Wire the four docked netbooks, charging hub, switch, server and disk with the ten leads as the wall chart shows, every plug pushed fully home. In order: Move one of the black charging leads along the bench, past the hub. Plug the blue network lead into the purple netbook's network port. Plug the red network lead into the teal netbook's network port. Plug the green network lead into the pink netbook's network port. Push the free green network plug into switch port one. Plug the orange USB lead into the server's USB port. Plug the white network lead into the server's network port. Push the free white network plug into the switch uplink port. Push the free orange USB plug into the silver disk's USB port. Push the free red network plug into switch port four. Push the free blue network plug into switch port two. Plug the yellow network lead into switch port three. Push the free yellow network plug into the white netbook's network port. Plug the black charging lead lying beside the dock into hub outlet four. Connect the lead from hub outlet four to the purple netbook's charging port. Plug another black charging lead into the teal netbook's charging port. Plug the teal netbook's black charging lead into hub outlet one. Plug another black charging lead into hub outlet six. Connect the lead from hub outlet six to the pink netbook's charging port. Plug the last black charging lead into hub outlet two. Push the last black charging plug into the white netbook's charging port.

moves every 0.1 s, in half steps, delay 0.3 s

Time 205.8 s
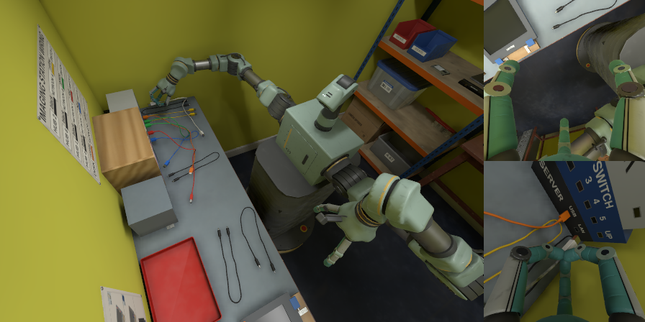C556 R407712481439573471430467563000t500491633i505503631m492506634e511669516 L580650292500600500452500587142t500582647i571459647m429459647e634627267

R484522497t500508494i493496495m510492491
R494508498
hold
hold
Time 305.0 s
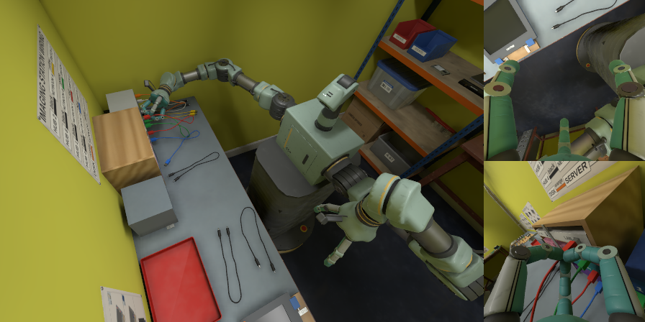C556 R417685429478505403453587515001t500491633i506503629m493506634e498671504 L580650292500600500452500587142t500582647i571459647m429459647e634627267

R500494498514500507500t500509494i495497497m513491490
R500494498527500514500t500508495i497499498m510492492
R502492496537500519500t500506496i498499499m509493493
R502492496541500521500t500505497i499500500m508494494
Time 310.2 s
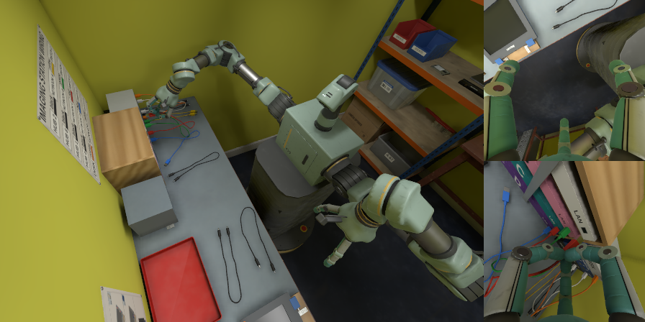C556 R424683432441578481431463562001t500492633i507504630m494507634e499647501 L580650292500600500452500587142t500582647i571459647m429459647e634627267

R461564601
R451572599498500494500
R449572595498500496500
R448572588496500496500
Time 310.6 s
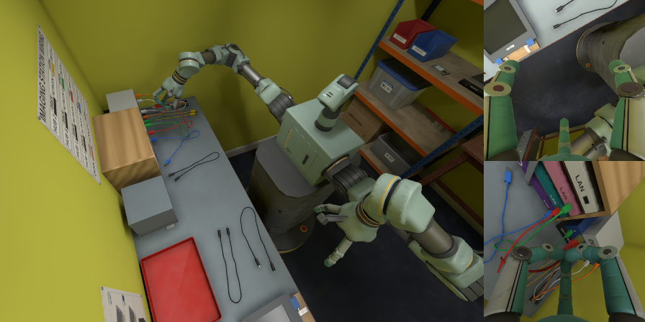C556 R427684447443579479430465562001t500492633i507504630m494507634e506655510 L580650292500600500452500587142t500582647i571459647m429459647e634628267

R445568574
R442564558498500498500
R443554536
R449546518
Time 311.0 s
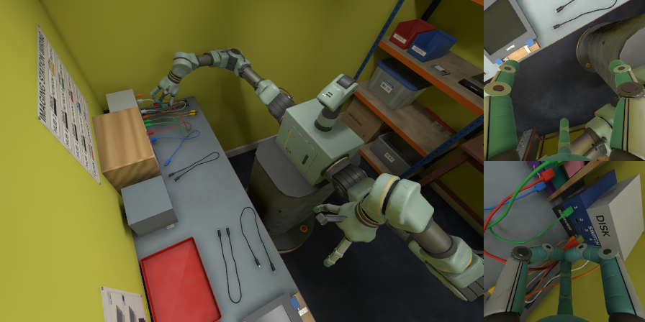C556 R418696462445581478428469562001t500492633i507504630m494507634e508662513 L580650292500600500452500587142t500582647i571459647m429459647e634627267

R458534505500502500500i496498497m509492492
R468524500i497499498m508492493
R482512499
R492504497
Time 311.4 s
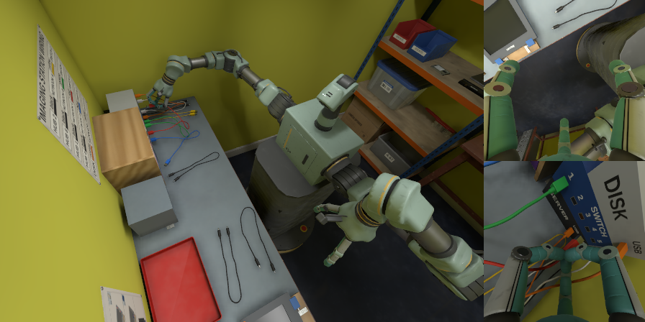C556 R409706470447581477428470563001t500492633i507504630m494507634e505662511 L580650292500600500452500587142t500582647i571459647m429459647e634627267

hold
hold
hold
hold
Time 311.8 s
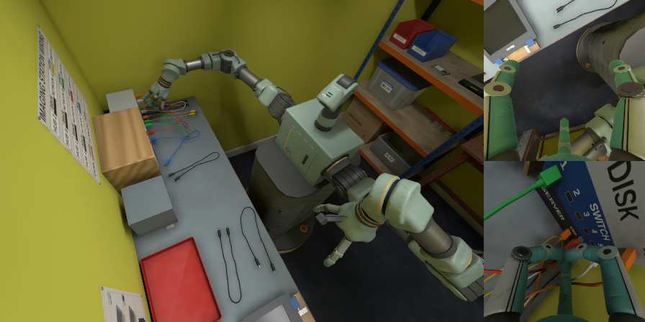C556 R404710470447582478428471563001t500492633i507504630m494507634e502661508 L580650292500600500452500587142t500582647i571459647m429459647e634627267

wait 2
R502496500498498500500
R498494498496496500500
R494492496494496498500
R493492491492496497500
R493492491
R492492493494498500500
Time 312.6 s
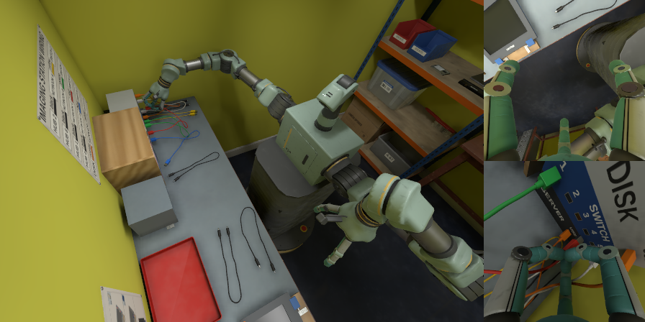C556 R404710470447581477428471563001t500492633i507504630m494507634e502661507 L580650292500600500452500587142t500582647i571459647m429459647e634627267

R494494496496498500500
R494498498
R496500498
R496500500
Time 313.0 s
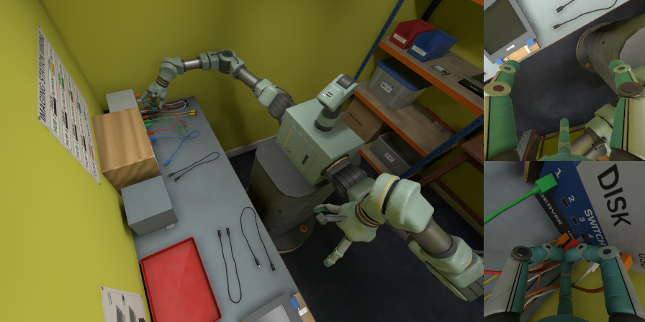C556 R402709468448581473426474563001t500492633i507504630m494507634e500660506 L580650292500600500452500587142t500582647i571459647m429459647e634627267

R498500500
R498500500
hold
R498496498
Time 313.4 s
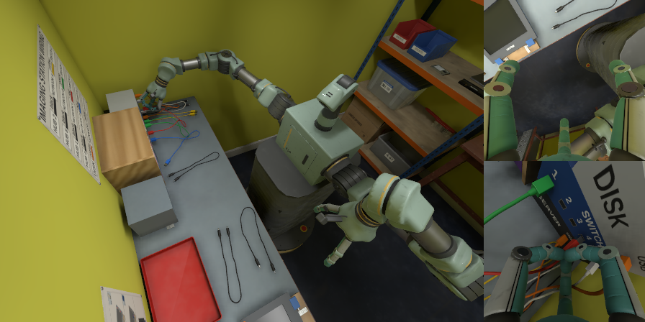C556 R401709468449581471426475562001t500492633i507504630m494507634e499660505 L580650292500600500452500587142t500582647i571459647m429459647e634627267

R498494498
R496492496
R496494496500500502500
R494494494498500504500i496498497m509492492
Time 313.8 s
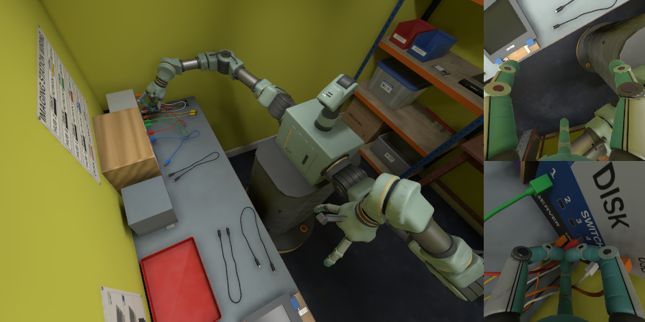C556 R401710468449581471426475562001t500492633i507504630m494507634e499660504 L580650292500600500452500587142t500582647i571459647m429459647e634627267

Rt500508495i495497497m510491491
Rt500509494i494497496m512490490
Ri493496495m513490489
Rt500510492i492495493m514489487
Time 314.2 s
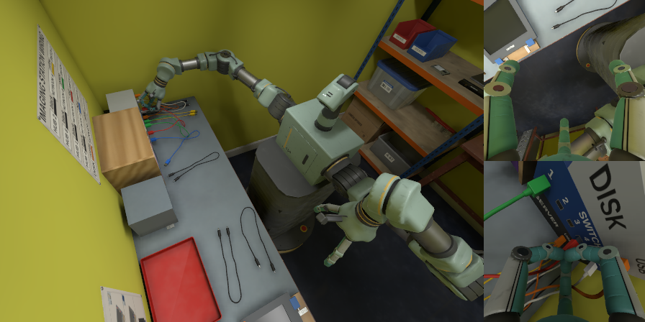C556 R400710468448581471426475563001t500492633i507504630m493507634e498660504 L580650292500600500452500587142t500582647i571459647m429459647e634627267

Rt500511492i491495493m515489487
hold
hold
R496494494500500502500
R495492492500500504500
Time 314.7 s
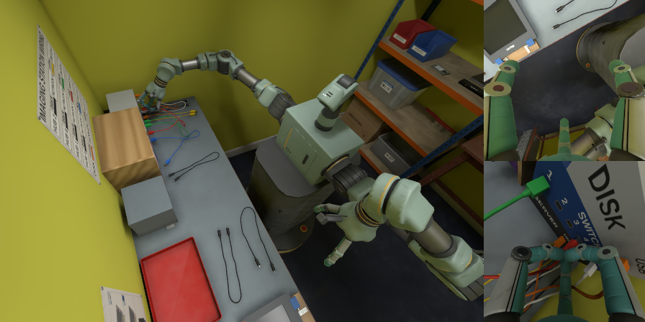C556 R400710468448580471426475563000t500492633i506503630m494507634e498660504 L580650292500600500452500587142t500582647i571459647m429459647e634627267

R491492489
R489492489
R487494489
R485494487
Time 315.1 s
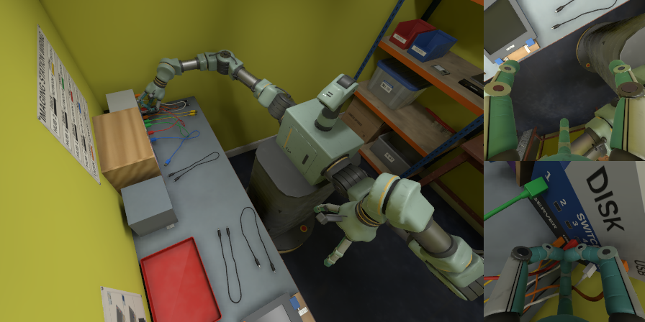C556 R399710467447580471427474563000t500492633i506503630m493507634e498660504 L580650292500600500452500587142t500582647i571459647m429459647e634627267

R483494485
R481494485
R483494487
R481494485
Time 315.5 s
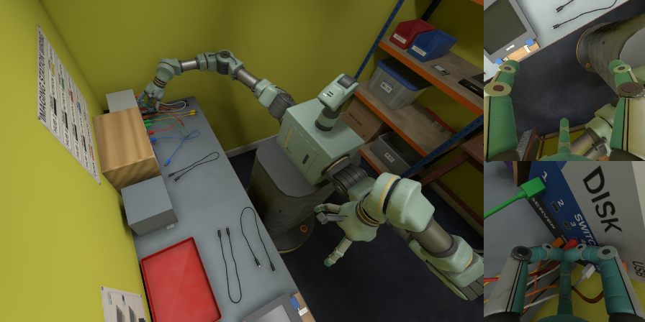C556 R398710467447580471427474563000t500492633i506503630m493507634e497660503 L580650293500600500452500588142t500582647i571459647m429459647e634627267

hold
hold
hold
R498500498500500500500
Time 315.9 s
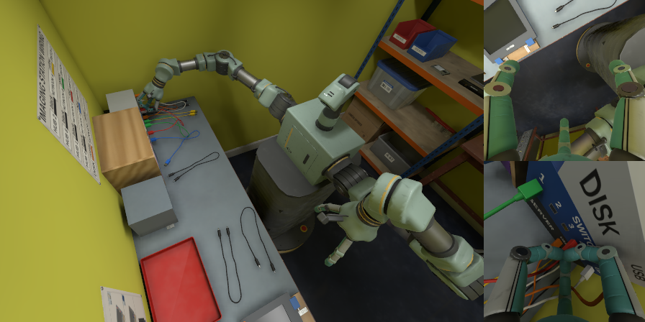C556 R398710467447580471427475564000t500491633i506503630m493506634e496660501 L581650293500600500452500588142t500582647i571459647m429459647e634627267

hold
hold
hold
hold
hold
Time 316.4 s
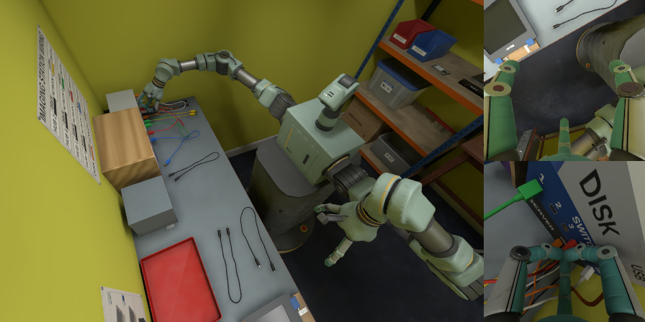C556 R398710467447580471427475564000t500491633i506502630m493506634e496660502 L580650292500600500451500587142t500582647i571459647m429459647e634627267

R500498498t500511493i493497494m514490488
R506498500t500505495i498500497m507494492
Rt500496498i505504501m497500497
R508494503t500492500i508506503m492502499
R520472505t500491501i508505504m491503500
R532442506500496500500i508505503m492503501
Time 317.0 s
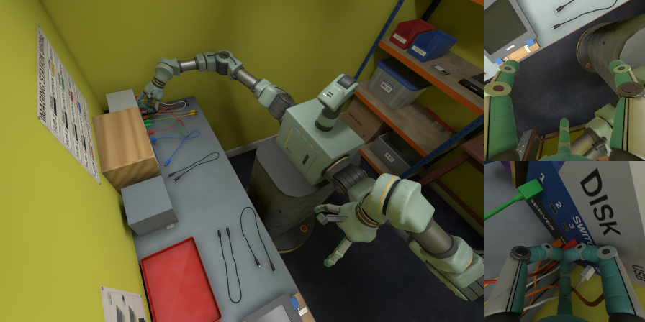C556 R398710467447580471427475564000t500491633i506503630m493506634e497660502 L580650292500600500451500587142t500582647i571459647m429459647e634627267

R550412504502490500500t500498500i503502501
R566392497502484498500i501500500m499501500
R584392472502476498500t500501500
R592404446502472498500m502500500
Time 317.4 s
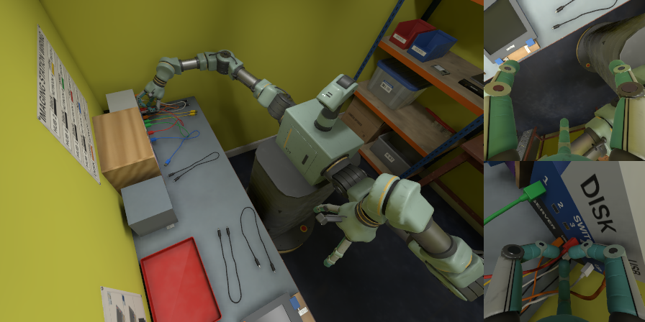C556 R400707467447580471427475563018t500482633i514508633m485508632e499660504 L580650292500600500451500587142t500582647i571459647m429459647e634627267

R590432418504468498500i499500500
R581458402504466498500
R572482387504462498500
R565498382504462498500e483476481
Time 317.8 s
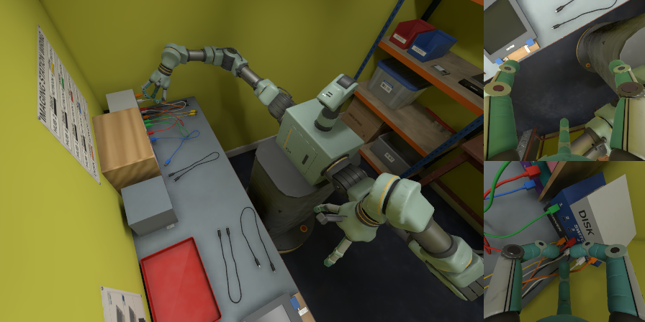C556 R412690464451580466420474554020t500483633i515509633m484509633e504659509 L580650292500600500452500587142t500582647i571459647m429459647e634627267

R557510378504460498500
R551518375504462500500
R545528371504462500500
R539538370504462500500
